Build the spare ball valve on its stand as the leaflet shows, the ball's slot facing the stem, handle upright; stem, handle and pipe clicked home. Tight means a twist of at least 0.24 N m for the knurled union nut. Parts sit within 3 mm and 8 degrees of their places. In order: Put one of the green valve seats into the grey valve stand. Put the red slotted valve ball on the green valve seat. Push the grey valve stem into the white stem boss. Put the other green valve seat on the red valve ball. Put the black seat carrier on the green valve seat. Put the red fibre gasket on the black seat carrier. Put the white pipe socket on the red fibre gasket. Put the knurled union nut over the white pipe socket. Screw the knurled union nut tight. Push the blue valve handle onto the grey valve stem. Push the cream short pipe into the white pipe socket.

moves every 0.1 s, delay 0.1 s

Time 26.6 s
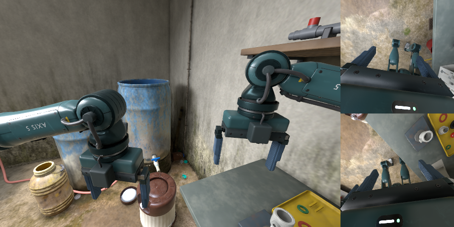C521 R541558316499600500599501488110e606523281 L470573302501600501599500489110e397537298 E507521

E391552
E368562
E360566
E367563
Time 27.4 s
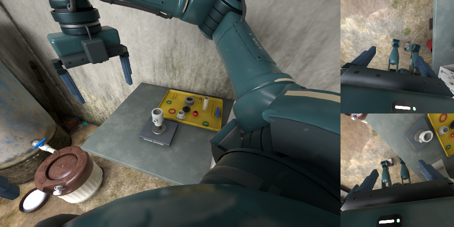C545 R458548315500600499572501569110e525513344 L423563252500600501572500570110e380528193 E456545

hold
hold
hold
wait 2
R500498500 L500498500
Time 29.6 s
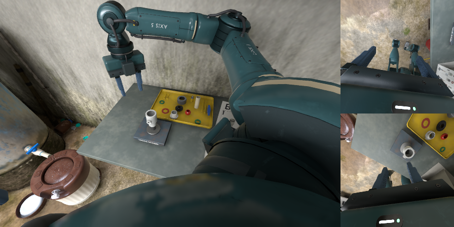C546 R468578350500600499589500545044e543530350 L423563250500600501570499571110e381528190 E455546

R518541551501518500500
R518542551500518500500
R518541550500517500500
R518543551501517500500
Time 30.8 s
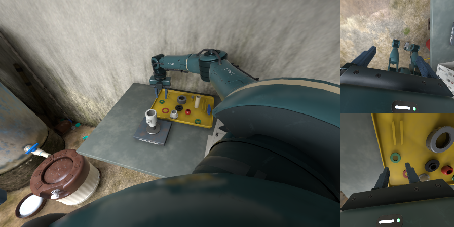C546 R487629405500600499599500487044e534553350 L423562250500600501570500571110e381527190 E455546

R499505502
R499500500
hold
R500500500500501500500
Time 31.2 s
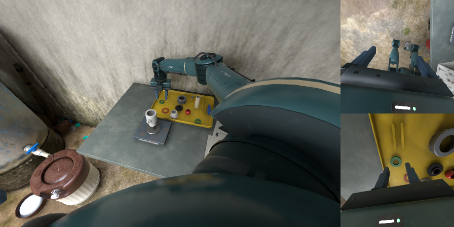C546 R487630405500600500599500487044e533553350 L423562250500600501570500571110e381527190 E455546

hold
hold
hold
R498508502
R498516504
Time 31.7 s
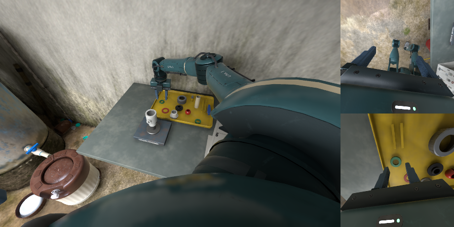C546 R487631405500600500599500486044e532554349 L423562250500600501570499571110e381527190 E455546

R498519504
R499515503
R499509501
hold
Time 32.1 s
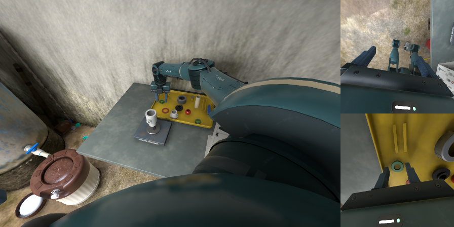C546 R487637407500600500599500486044e527558348 L423562250500600501570500571110e381527190 E455546

hold
hold
R500499500500500500460
R500500500500500500460
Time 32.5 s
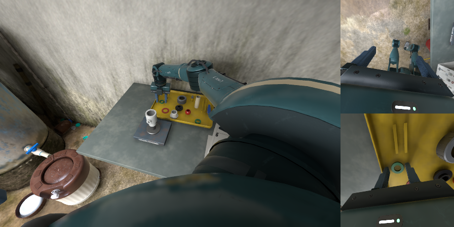C546 R487638407500600500599500486039e527558348 L423562250500600501570500571110e381527190 E455546

R500500500500500500461
hold
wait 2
R500484500
R500467498
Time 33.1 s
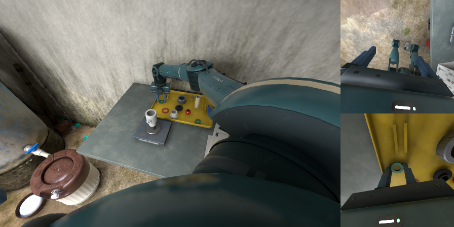C546 R487637407500600500599500486033e528557348 L423562250500600501570500571110e381527190 E455546

R499454488
R497452475e535468506
R495453461
R493456450
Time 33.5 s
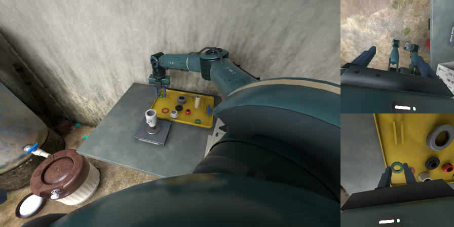C546 R486619400500600501599500486033e542545351 L423563250500600501570499571110e381527190 E455546

R492460442
R492463440
R491466438
R491470437500500500500
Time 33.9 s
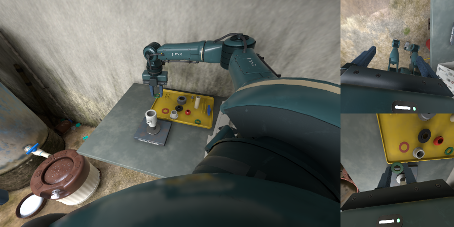C546 R483603376500600500599500486033e554539349 L423563250500600501570499571110e381528190 E455546

R492477441
R493486448
R494499463e495497501
R496509477e494500501
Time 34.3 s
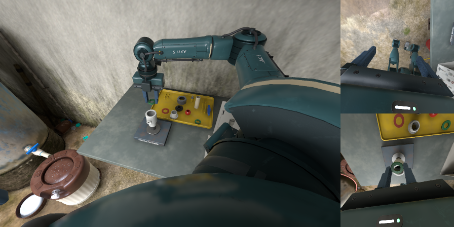C546 R480595353500600501599500486033e555537349 L423563250500600501570499571110e381527190 E455546

R498510489e496502501
Re498502500
hold
hold
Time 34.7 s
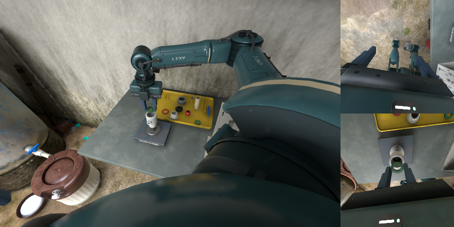C546 R479599349500600500599500486033e554538349 L423564250500600501570500571110e381528190 E455546

hold
hold
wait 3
R500510501
R500519502499500499500
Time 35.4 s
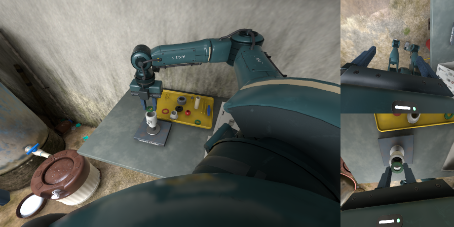C546 R479599349500600500599500486033e554538349 L423564250500600501570499571110e381528190 E455546

R500520502
R500514501
R500507500
R500503500
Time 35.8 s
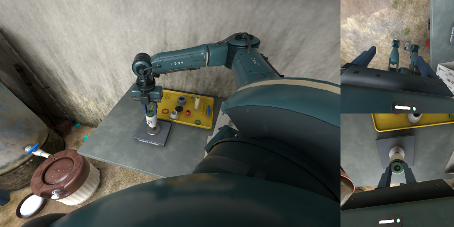C546 R479606350501600499599499486033e553540350 L423564250500600501570500571110e381528190 E455546

hold
hold
R500500500500500500511
hold
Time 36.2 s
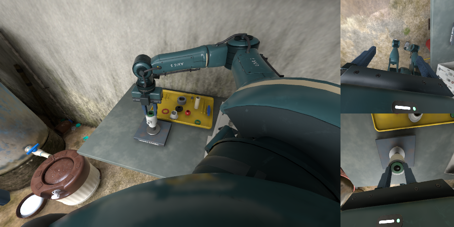C546 R479606350501600499599499486039e553540350 L423564250500600501570500571110e381528190 E455546

hold
hold
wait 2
R504491503500507500503
R510483507500516500500
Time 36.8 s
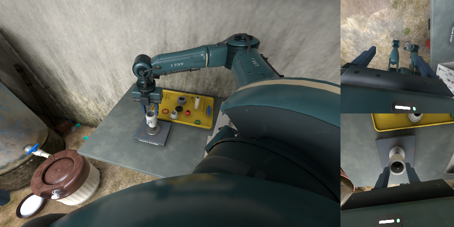C546 R480605350501600499599499483044e554540349 L423564250500600501570499571110e381528190 E455546

R519485513501527500500
R526495517501534500500
R528503519500539500500
R527507519500541500500
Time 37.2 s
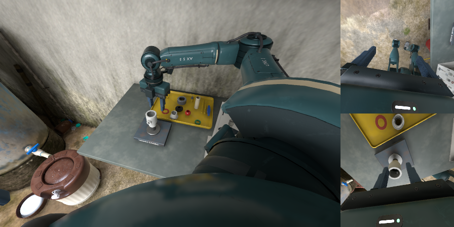C546 R489602357500600499581499441047e563540347 L423564250500600501570499571110e381528190 E455546

R525509517500542500500
R524509516501542500500
R522510515501542500500
R521511515500542500500
